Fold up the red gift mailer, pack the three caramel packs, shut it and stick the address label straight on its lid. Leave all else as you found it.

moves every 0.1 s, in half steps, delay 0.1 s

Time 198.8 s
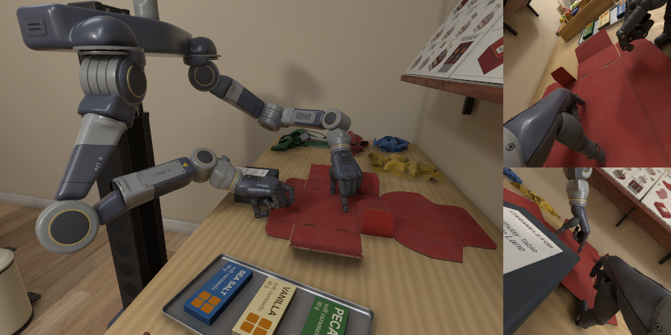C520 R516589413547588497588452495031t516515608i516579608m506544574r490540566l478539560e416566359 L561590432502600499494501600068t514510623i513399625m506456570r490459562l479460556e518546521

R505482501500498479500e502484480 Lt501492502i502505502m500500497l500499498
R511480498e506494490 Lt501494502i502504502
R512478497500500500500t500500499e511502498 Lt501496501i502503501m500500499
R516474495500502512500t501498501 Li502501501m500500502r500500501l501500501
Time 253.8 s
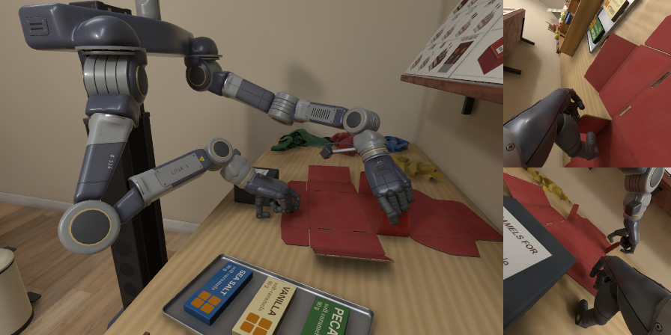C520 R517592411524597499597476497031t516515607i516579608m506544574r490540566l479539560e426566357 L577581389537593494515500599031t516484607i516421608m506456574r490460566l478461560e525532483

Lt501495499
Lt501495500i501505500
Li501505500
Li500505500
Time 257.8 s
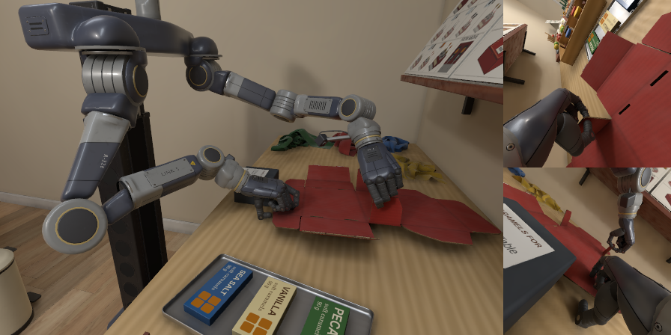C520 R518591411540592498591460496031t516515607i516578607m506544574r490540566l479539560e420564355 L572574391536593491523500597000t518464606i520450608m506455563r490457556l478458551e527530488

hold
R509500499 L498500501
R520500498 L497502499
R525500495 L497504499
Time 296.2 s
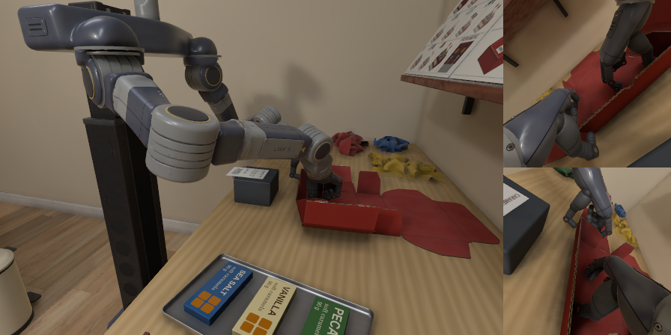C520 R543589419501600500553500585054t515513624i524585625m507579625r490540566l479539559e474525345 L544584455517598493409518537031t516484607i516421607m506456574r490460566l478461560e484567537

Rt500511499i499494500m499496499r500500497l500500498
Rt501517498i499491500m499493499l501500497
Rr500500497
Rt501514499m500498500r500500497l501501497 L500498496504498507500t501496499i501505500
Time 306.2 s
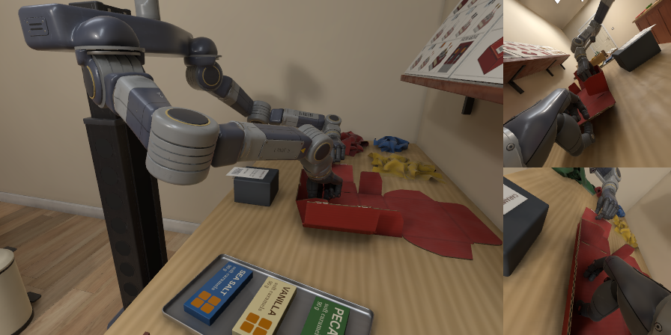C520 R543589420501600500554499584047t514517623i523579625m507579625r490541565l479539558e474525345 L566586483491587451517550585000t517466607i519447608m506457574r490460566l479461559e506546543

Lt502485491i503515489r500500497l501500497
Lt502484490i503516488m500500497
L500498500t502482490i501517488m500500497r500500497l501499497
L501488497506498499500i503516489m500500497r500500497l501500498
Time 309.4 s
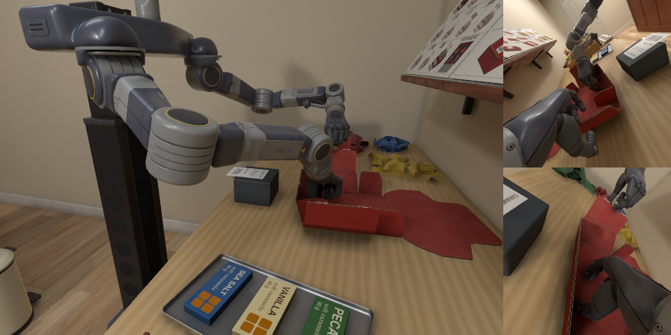C520 R543589420501600500554500584047t514517623i523580625m507579625r490541565l479539558e474525345 L565565477495597475518526595028t515484610i516424608m507458570r490460561l478460554e509533549

R499488491500504500500 L556492426499490487500r500500502
R516488479502518499500t500498500i500499500r500500501l500500501 L566506403500488484500t501500499r500500502e546490441
R530494469499532498500m500501500 L568508402500486484500r500500502e546486436
R521500476499524498500 L570508406499486482500r500500502e542490429
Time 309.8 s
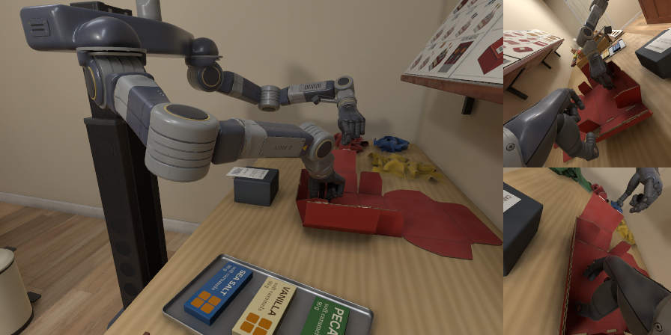C520 R545588417500600501559500580050t515515624i524581625m507580625r490541565l479539558e473523344 L577561465504596473514526595031t515485608i516421608m507457574r490460563l478460559e517529542

R507500492 L570510406499486482500r500500502e540492421
R499500498500502500500 L570512406499486482500e536492414
L567522408499488482500e530496408
L552554430500490484500e519514417
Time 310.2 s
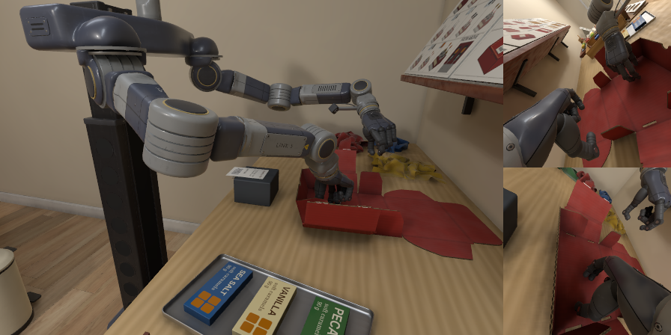C520 R548588414500600500568500573052t515514624i524580625m507581625r490541566l479539559e473522344 L593563444518595474508525596031t516485607i516421608m507457574r490460566l478460559e526527525

L536578458e503524433
L516558484500496496500
L502520496
hold
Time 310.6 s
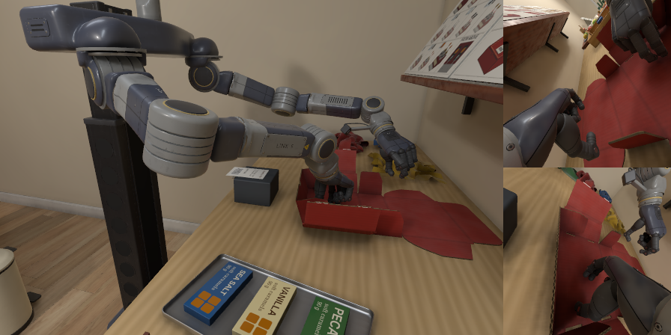C520 R548588413500600500568500573052t515514624i524580625m507581625r490541566l479539559e473522344 L602575434525593475505525597031t516485607i516421608m507457574r490460566l478460559e528530511

hold
R498500501
hold
L496500500
R499502503 L494500501
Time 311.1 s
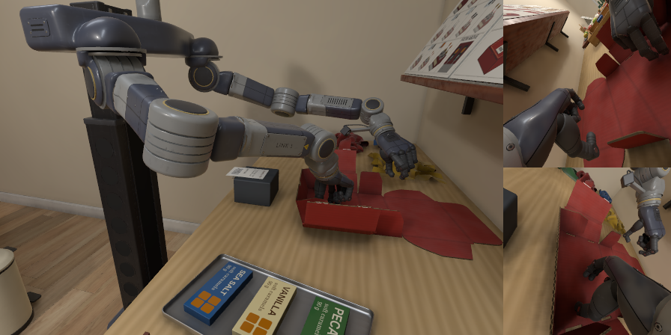C520 R548588414500600500568500573052t515514624i524580625m507581625r490541566l479539559e474522344 L603575434526593475505525597031t516485607i516421608m507457574r490460566l478460559e528530511

hold
hold
hold
R497510499t500498500i500502500m500502500 L497526499499500498500
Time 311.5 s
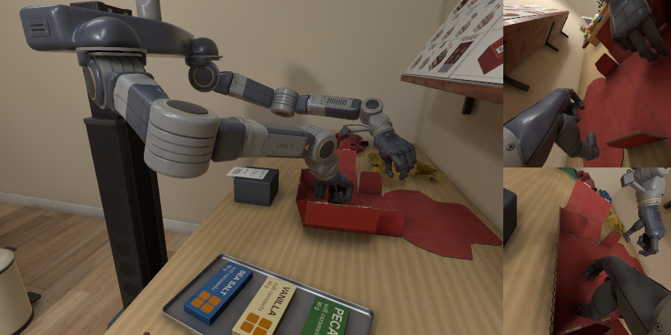C520 R548588414500600500568500573052t515514624i524580625m507581625r490541566l479539559e474522344 L602575434526593475505525597031t516485607i516421608m507457574r490460566l478460559e528530512

R497520499 L498550501
R499522498 L495552503
R496528498498500501500 L492538502499500498500
R496528498t500499501i500502500 L488518503499502498500
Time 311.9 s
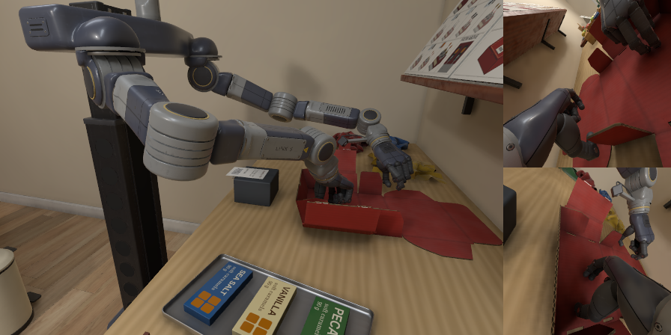C520 R548589414501600500568499573054t515512624i524581625m507581625r490541566l479539559e474523344 L601584434527593474505526597031t516485607i516421608m507457574r490460566l478460559e526534510

R496528498498500501500i499503501 L481498504
Rm500503501 L475482505501504497500
Ri499504501 L471474505500508496500
L467470507499510494500e490496543
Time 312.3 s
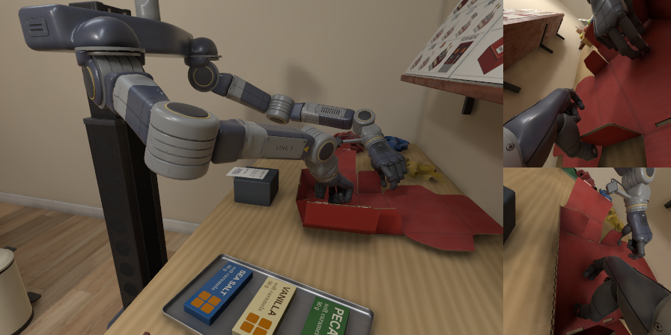C520 R549589414500600500568500573054t515511624i524579625m506581625r490541566l479539559e474523345 L597583435528592473508525596030t513484607i516421608m507457574r490460566l478460559e525537514

Ri499506500m499503501 L463468508498510492500
Rt501500501 L454468508498512492500t505501500
Ri499507500 L448474510499512491500t506501500
L444480512498512489500t507501500
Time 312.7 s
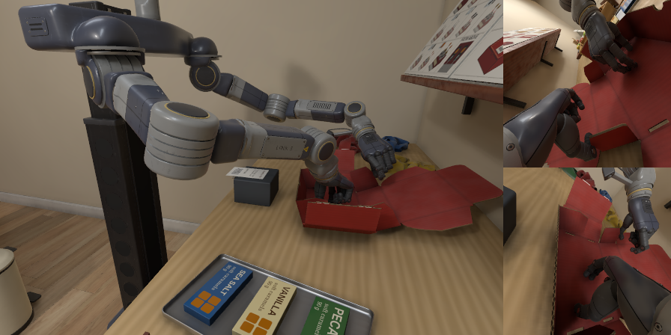C520 R548589415500600500568500573056t515511624i523582625m506582625r490541566l479539559e474523345 L589576437532590469519526595031t512484607i516421608m507457574r490460566l478460559e522537523

R496530493 L444488512497512490500
L443500510496512493500t508501500e473520537
L446508511497512495500t509501500
Rt500503500i500499500m500499500 L451518508497510495500t510501500
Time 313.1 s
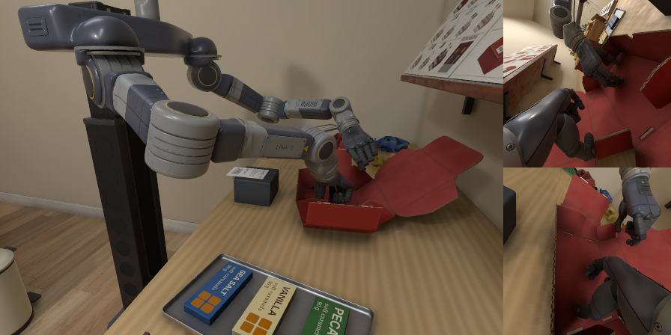C520 R548589415500600500568500573057t515511625i523584625m506583625r490541566l479539559e474523345 L578572439537586464530525592030t512484607i516421608m507457574r490460566l478460559e517540532

Rt500508499i500496500m500496500r500500498l500500499 L455528503497508495500t510501500
Rt501512499i500493500m500494499r500500497l500500497 L462542499496508498500t511501500
L472550496496506500500t512502500
Rr500500497 L487548498
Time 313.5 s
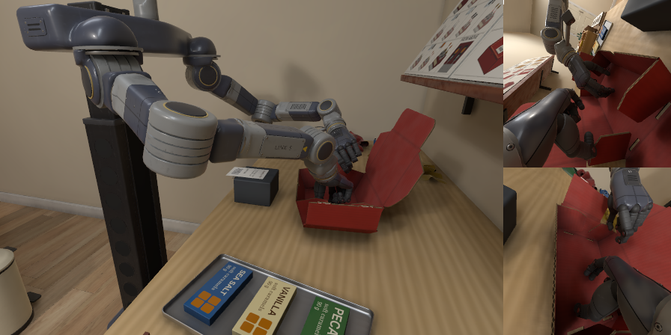C520 R548589414501600500568500573055t515512624i523584625m506579624r490541564l479539557e474523345 L569573440540583461538524590028t513482606i516421608m507457574r490460566l478460559e511544537

Rt501507500i500494500m500500501r500500497l501501498 Lt512504500
Rt501504500i500495500m500502501l501501498 Lt509505500
Rt501502500i500496500m500503501r500500497l500501498 L516532500493502504500
Rt501501500i500497500r500501499 Lt504506501
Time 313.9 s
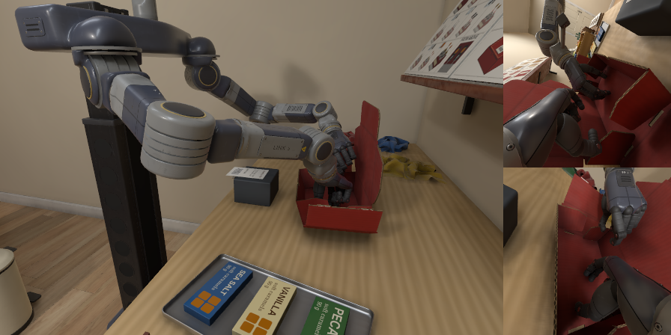C520 R548589414501600500568500573052t514513624i524583625m506578625r490541560l479540555e474523345 L566575439540583462537523590028t522482606i516421608m507457574r490460566l478460559e510546538

Ri500498500m500503500r500501500l500500501 Lt503507501
R501526497t501500500r500500501
R499512498499494503500t501494501i500504501m500508501r500500502 L513532502t502507501
R499490498499492503500t501485501i500515501m500518501r500499504l500500502e497490495 L511532503t501507501
R499446494500494500500t501480500i501518500m500524500r500499505e495466487 Lt500507500
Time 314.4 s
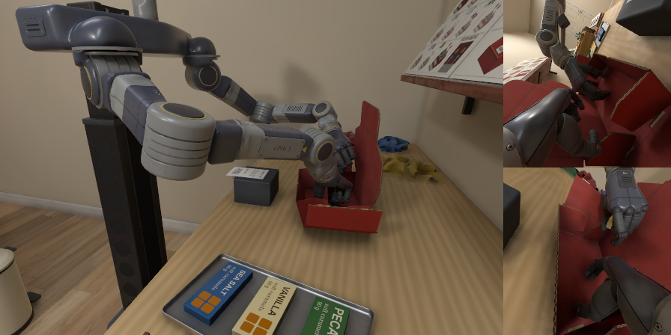C520 R547589414500600500567500575058t515511624i523585626m506583625r490541561l479540555e474524345 L566575439540584462537523590029t521483607i516421608m507457574r490460566l478460559e510546538

R499406487499500498500t500480498i500517498m500520499e487446478 Lt498507500
R490414490498522492500t500487498m500511499l500500502 Lt499507500
R480436498497542483500e471448473 Lt500506500
R477452500495550480500e475466480
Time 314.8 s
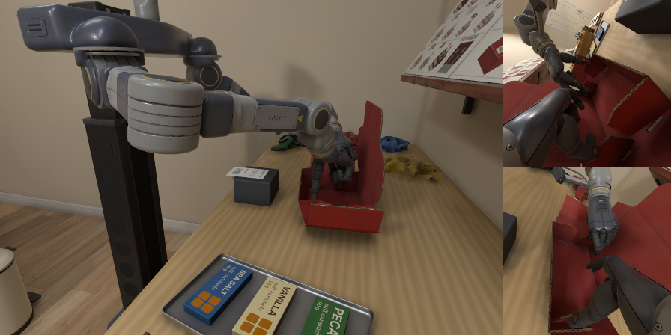C520 R546572411505600498574497567096t515489623i524605624m506606625r491540566l478540558e471513340 L567576439540584462537523590033t514487608i516421608m507457574r490460566l478460559e510546538

R478460499493550481500i500501500l500499501e492476493 L505524504t504503500e491518492
R479472496490552483500 Lt506502499e494510497
R482482492485556486500 Lt507501499
R484494488483560487500 Lt507500499
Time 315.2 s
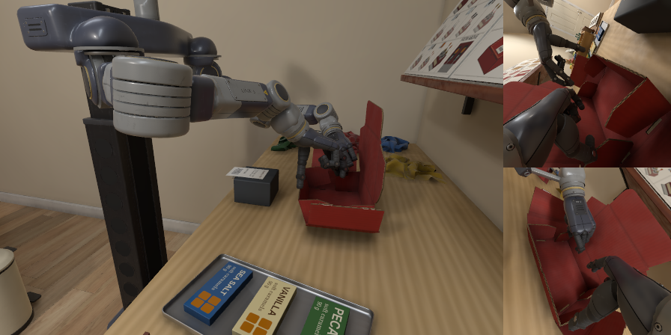C520 R541564410517598487593488535096t515488623i524606624m506606625r491540566l478539559e469508338 L567576439540583462538523590034t512487608i516421608m507457574r490460566l478460559e509546538

R486504487482560489500e561508550 Lt508500499
R485512486479558491500e569506564
R486516485477558492500e569514571 Lt509501499
R486534485480552493500e557528571
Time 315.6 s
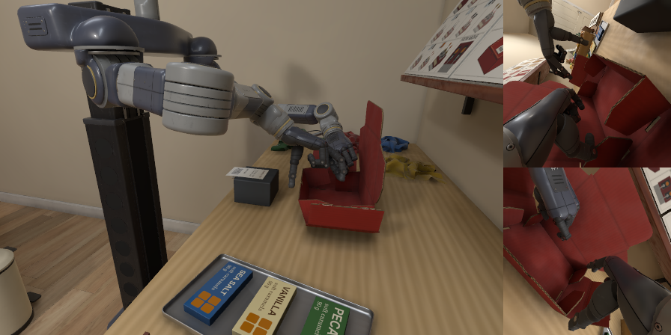C520 R537564406515593466598482493096t515488623i523606624m506607625r491540566l478539559e481510348 L568576440540583462538523590031t513485607i516421608m507457574r490460566l478460559e509545539

R488556488483542494500e542542561 Lt510502499
R493552492488526495500e526532540
R496524498495512499500e511516519 Lt510502500
R499506498e503504505 Lt510503500
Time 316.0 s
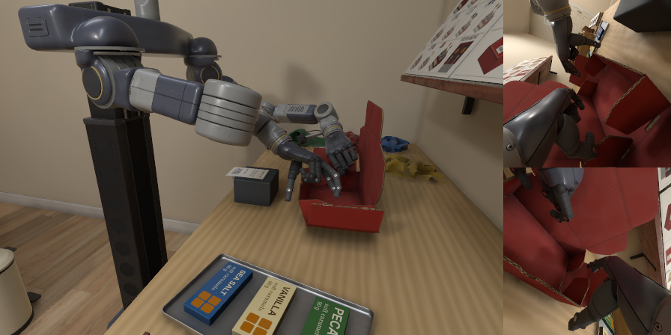C520 R535573404509588454592475470096t515488623i523606624m506607625r491540566l478539559e490516360 L568576440540583462538523590030t514484607i516421608m507457574r490460566l478460559e510546539

Lt510503500
hold
Lt511502499
Lt511502499
R502502499
R503502498 Lt511503499
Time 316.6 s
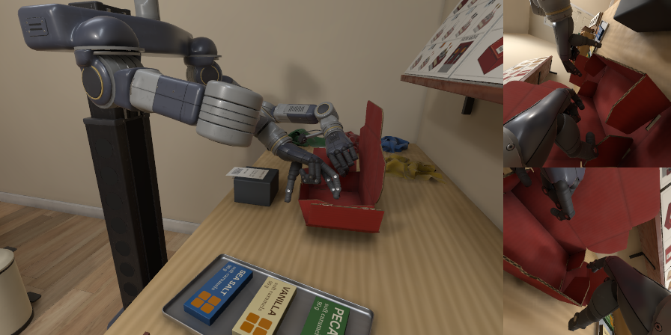C520 R535573403508588454592475469096t515488623i523606624m506607625r491540566l478539559e490517361 L568576440540583462538523590030t515484607i516421608m507457574r490460566l478460559e510545539

hold
hold
R500500500 Lt511503499
hold
hold
Lt512503499
hold
hold
Lt511503499
hold
hold
hold
Lt510503499
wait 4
Lt509504500
hold
hold
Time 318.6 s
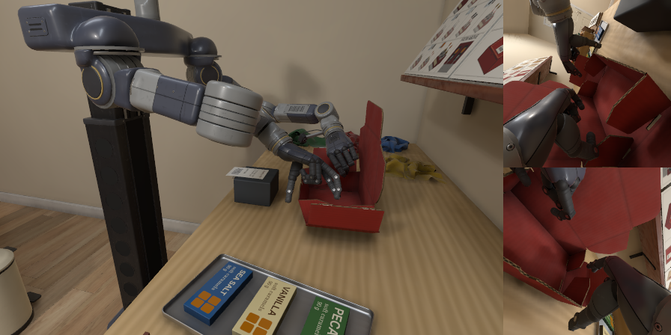C520 R535574403508588454592475469096t515488623i523606624m506607625r491540566l478539559e490517361 L568576440540583462538523590031t516485607i516421608m507457574r490460566l478460559e510545539

hold
Lt509502499
hold
hold
hold
Lt509502499
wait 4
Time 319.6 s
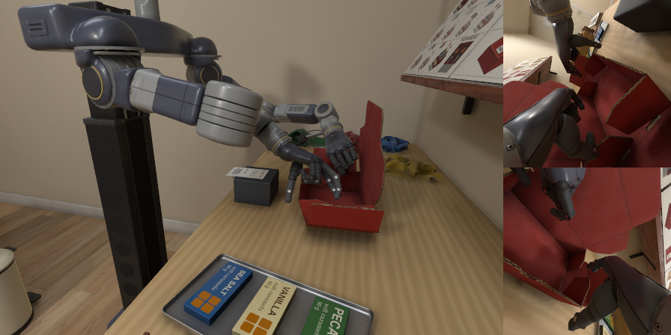C520 R535574403508588454592475469096t515488623i523606624m506607625r491540566l478539559e490517361 L568576440540583462538523590031t515485607i516421608m507457574r490460566l478460559e510545539

hold
hold
Lt508502500
hold
hold
hold
hold
hold
hold
hold
Lt509502500
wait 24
Lt509501500
hold
hold
hold
hold
hold
hold
hold
hold
hold
hold
Lt510502501
hold
hold
hold
hold
hold
hold
hold
hold
hold
hold
Lt510503501
hold
hold
hold
hold
Lt510502501
hold
hold
Lt510501500
hold
hold
hold
hold
Lt509501501
hold
hold
hold
hold
hold
Lt509502501
hold
hold
hold
hold
hold
hold
hold
hold
hold
Lt509502501
hold
hold
hold
hold
hold
hold
hold
hold
hold
R479500473513500499500
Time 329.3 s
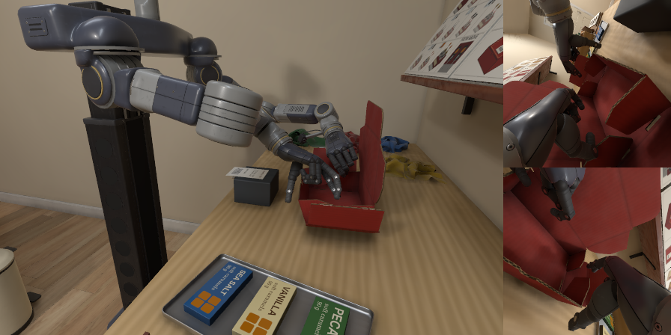C520 R535574403508588454592475469096t515488623i523606624m506607625r491540566l478539559e490517361 L568576440540583462538523590031t514484607i516421608m507457574r490460566l478460559e510545539

R460502451524500498500
R456516461524498498500
R466530485520496498500e455512459
R486526515 Lt509502501
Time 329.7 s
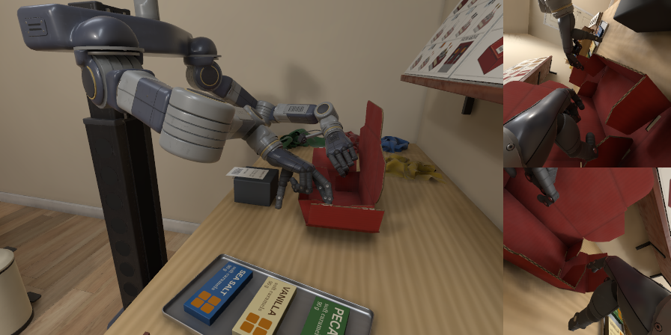C520 R527576396510594468592479467096t515488623i523606624m506607625r491540566l478539559e480519348 L568576440540583462538523590031t514485607i516421608m507457574r490460566l478460559e510545539

R503512540503500501500
R510504552
R509500548
R512486525491502501500
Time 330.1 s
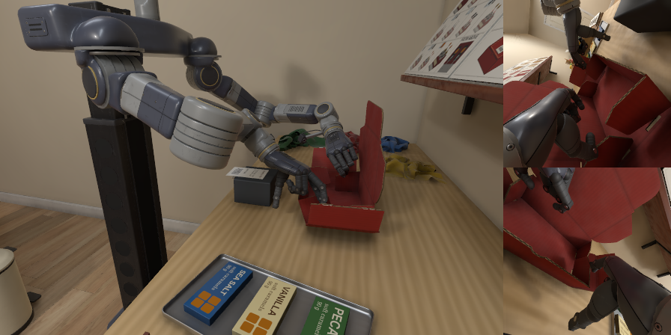C520 R528579405510595471592480466096t515488623i523606624m506607625r491540566l478539559e482522352 L568576440540583462538523590031t514485607i516421608m507457574r490460566l478460559e510545539

R518474503485504502500e530478531
R538478494479504503500
R553488492477504504500
R536496495486504504500
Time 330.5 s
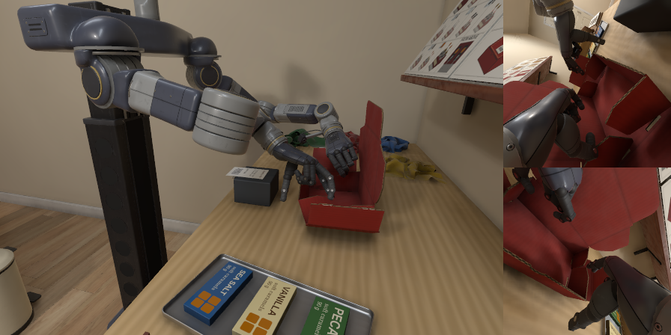C520 R534574406508591458591477467096t515488623i523606624m506607625r491540566l478539559e489520360 L568576440540583462538523590031t514485607i516421608m507457574r490460566l478460559e510545539

R512498497
hold
hold
Lt509501501
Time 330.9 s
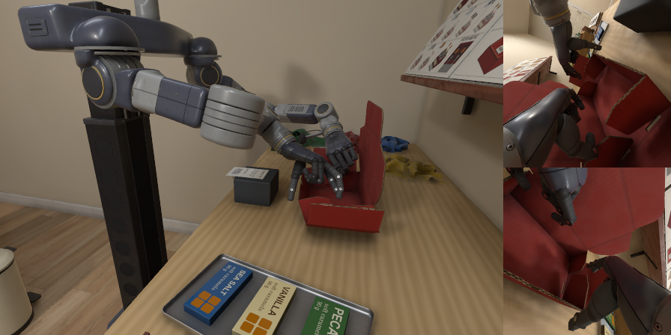C520 R537574405506589455591477466096t515488623i523606624m506607625r491540566l478539559e491518363 L568576440540583462538523590031t514485607i516421608m507457574r490460566l478460559e510545539

hold
hold
hold
hold
hold
hold
hold
hold
Lt509502502
hold
hold
hold
hold
hold
Lt508502501
hold
hold
hold
hold
hold
hold
Lt509501500
hold
hold
hold
hold
hold
Lt509502501
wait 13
R519502496
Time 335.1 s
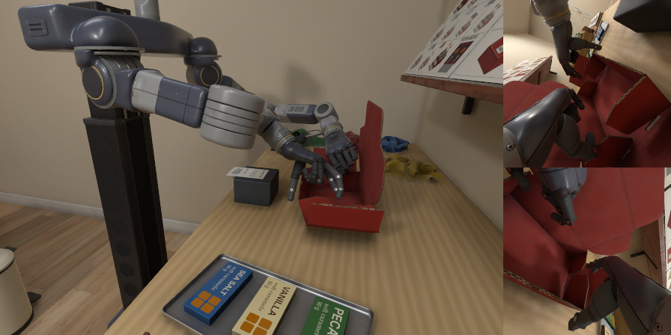C520 R537574405506589455591476466096t515488623i523606624m506607625r491540566l478539559e491518363 L568576440540583462538523590031t514484607i516421608m507457574r490460566l478460559e510545539

R534504492500500504500
R534504492501500506500e503490501
R528504493504500507500 Lt509502501
R522508494504500511500
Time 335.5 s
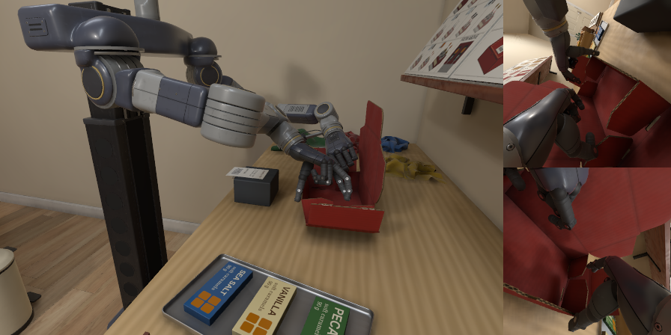C520 R542574404504589455592479466096t515487622i523606624m506607625r491540566l478539559e491518363 L568576440540583462538523590031t514484607i516421608m507457574r490460566l478460559e510545539

R516512495506500515500
R508514498506500515500t500502501
R503516498505500513500
R502518499502500508500
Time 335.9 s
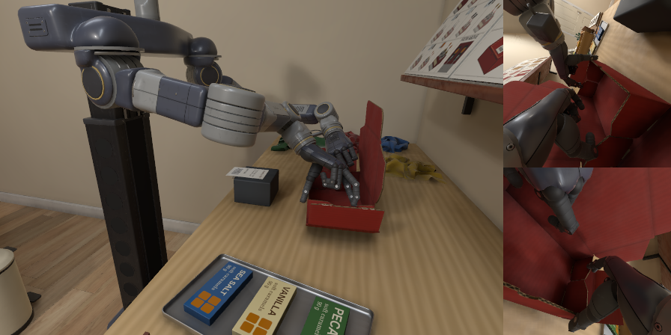C520 R545576403494591459593490465096t514486622i523606624m506607625r491540566l478539559e491518363 L568576440540583462538523590031t514484607i516421608m507457574r490460566l478460559e510545539

R500520500503498505500t501503501
R501516502503498505500t502504501m502499501
R503512501t503505502m503498501
Rt503505502m504497501
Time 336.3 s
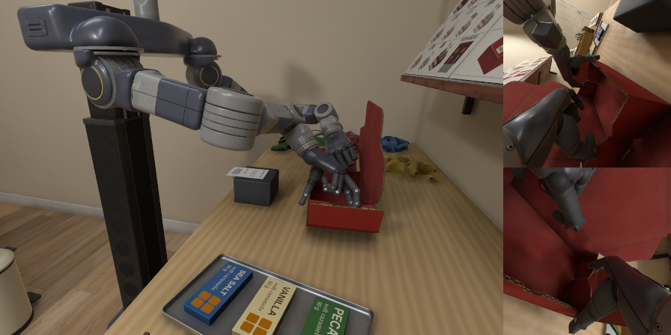C520 R545579403490591461594496465096t514485622i523606624m503608625r491540566l478539559e491519363 L568576440540583462538523590031t514485607i516421608m507457574r490460566l478460559e510545538

Rt503505502
Rt503507502m505497501
R502510503t503509503m505496501
R502510503499498503500t503509503m506496501 Lt510502501
R502514503t503508502
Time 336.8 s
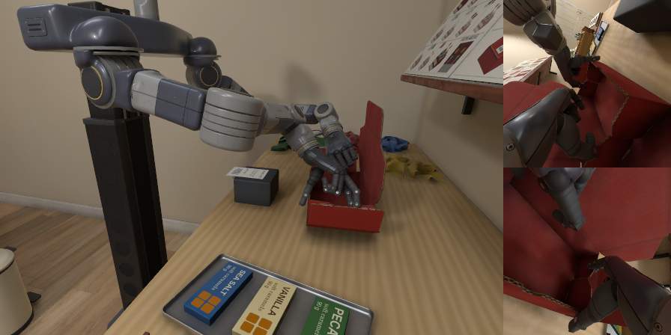C520 R545579403489591461594496465096t514486622i523606624m504608625r491540566l478539559e491519363 L568576440540583462538523590031t514485607i516421608m507457574r490460566l478460559e510546538

R500518504501498502500m506495501 L499522498
R500518504t504508502m507495501 L499516498
Rm507494501 L499508498
Rt504504501 L499502498
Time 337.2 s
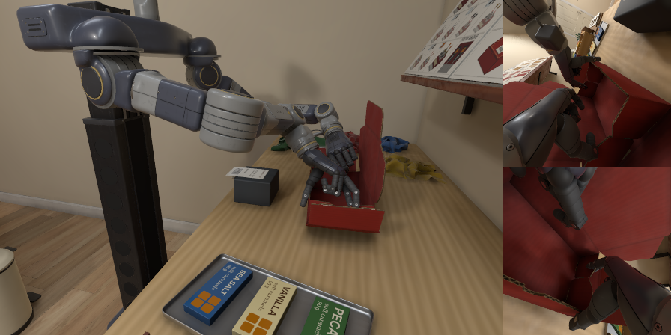C520 R545580403490591461593495464096t514489623i524606624m504609625r491540566l478539559e491520363 L568576440540583461538523589031t515485608i516421608m507457574r490460566l478460559e510546538

Rt504503500m507493501 L497498499
Rm507492501 L497500499t505500500
Rm507492501
Rt503502501m507492502
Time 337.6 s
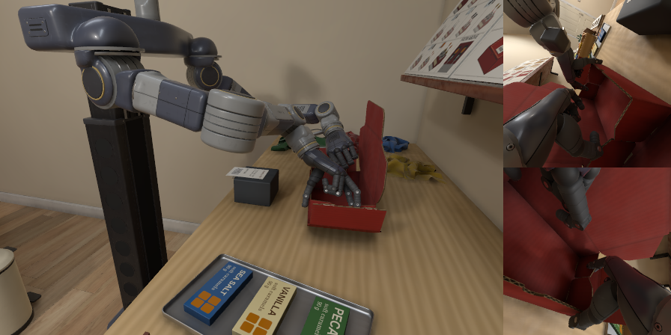C520 R546580403490591461593495465096t516491623i524606624m505608624r491540566l478539559e491520363 L568575440538583460538525589032t522486608i516421608m507457574r490460566l478460559e510546538

Rt505501501 Lt500499500
Rt503501501i499500500m507492502 Lt499499500
Lt498499499
Rt502503501m507491502 Lt497499499
Rt501504501i498500500 Lt496499499
Lt495499500
Rm508490502 Lt495499500
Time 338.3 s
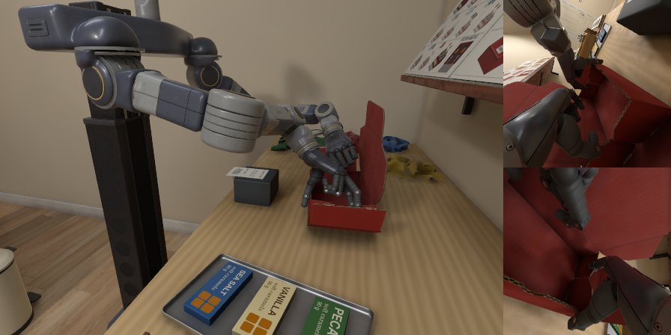C520 R546580403491591461593494465096t517489623i525606624m506608625r491540566l478539559e491520363 L567575440538583460538526589031t520485607i516421608m507457574r490460566l478460559e509546538

Lt496499500
Rt501503500i497500500
Lt500501500
Rt500503501m507489502 Lt501501500
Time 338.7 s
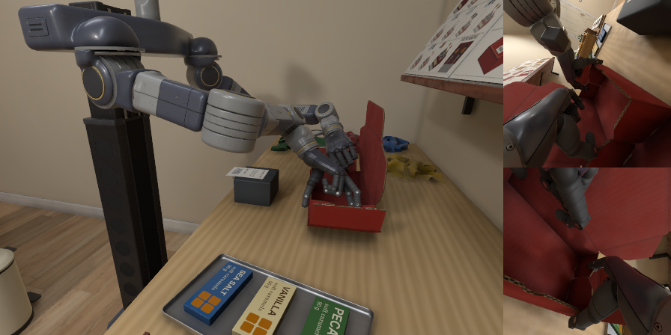C520 R546580403491591461593494465096t516491622i525605624m506607625r491540566l478539559e491520363 L568575439538583459538526589031t515485607i516421608m507457574r490460566l478460559e509546538

hold
Rm508489502 Lt501500500
hold
Ri496501500
Rm508489502
Rt501504501
Rm508488502
hold
Ri496501499
hold
Ri495502499
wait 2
Rt502503501m508487502
L500500500
hold
Rm508487501
Rt501503500
Ri495503498
Rt501503501
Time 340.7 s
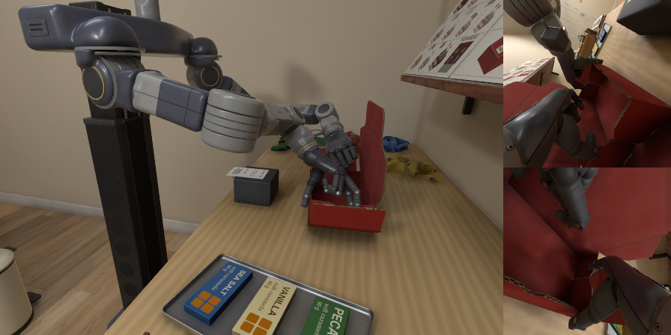C520 R546580403491591461593494465096t516491622i524604625m506606625r491540566l478539559e491520363 L568575440538583459538526589031t516485607i516421608m507457574r490460566l478460559e509546538

Rm509488502
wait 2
Ri495505498
hold
Rt502504501
Ri494504497
Rt501503500
Rt501502500
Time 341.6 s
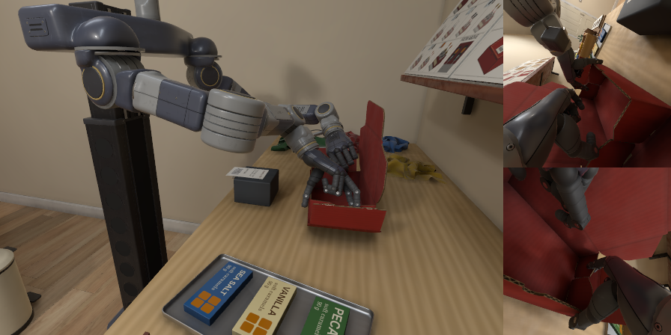C520 R546580403491592461593494465096t516490623i524606624m506607625r491540566l478539559e491520363 L568575440538583459538526589031t516485607i516421608m507457574r490460566l478460559e509546538

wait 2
Ri494505497
Ri494506497
hold
Ri494507496m510487501
hold
Ri493508495
hold
Ri493509495m510488502
hold
Ri493510495
hold
Ri493510494
Rt502501500
Ri493511494
hold
Rm510486502
Ri493510494
hold
Ri493509495
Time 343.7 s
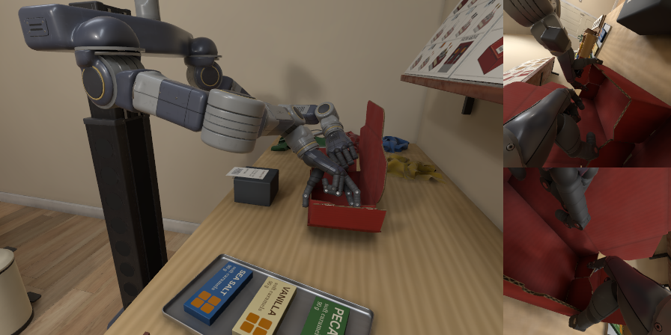C520 R546580403491592461593494465096t516491622i524609623m506607625r491540566l478539559e491520363 L568575440538583459538526589031t516485607i516421608m507457574r490460566l478460559e509546538

hold
hold
hold
hold
Ri492508495
Ri492507495
Rm511486502
hold
hold
Ri492507496
hold
hold
Ri492506496m511485501
hold
hold
hold
hold
Ri492506496
Rm511487502
hold
Ri492506496
Ri492506496
Ri492506496
Ri492506496
Ri492506496
Ri492505496
hold
hold
hold
hold
Rm512487501
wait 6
Ri492505496
Rt501501500
Ri492505496
Ri492505497
hold
hold
Ri491505497
hold
hold
hold
hold
Rm512488502
Ri491504497 L500496500
Ri491504497 L500482500
Ri491504497m512488501 L500470500
L500464500
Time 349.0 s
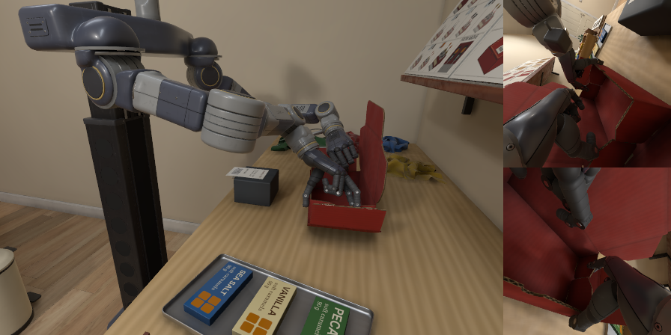C520 R546580403492592461593494465096t516491622i524608623m506607626r491540566l478539559e491520363 L568573440538583459538526589031t516485607i516421608m507457574r490460566l478460559e510546538

L498456513506496510500
Rm512488501 L497442543516486535500e525434523
L495436575520482551500e524418530
L488444595522490550500e511430531
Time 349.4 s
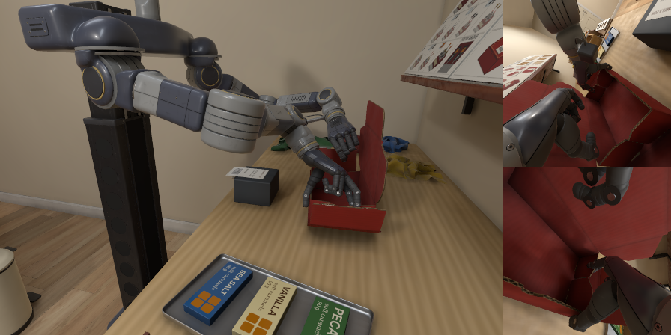C520 R546580403492592461593494465096t516491622i524608623m506606625r491540566l478539559e491520363 L567563444530589466530525592031t516485607i516421608m507457574r490460566l478460559e513537541

L486458603519498540500e502448527
Rt500501501 L495474602515504530500e497460523
L501488585512504521500
L502496543
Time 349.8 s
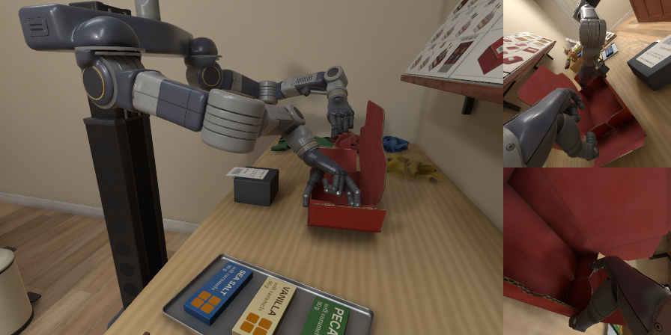C520 R546580403492592461593494465096t516491622i524608623m506606625r491540566l478539559e491520363 L564554467502598480520519596031t516485607i516421608m507457574r490460566l478460559e514525548

L502500511
hold
hold
Rm513489501
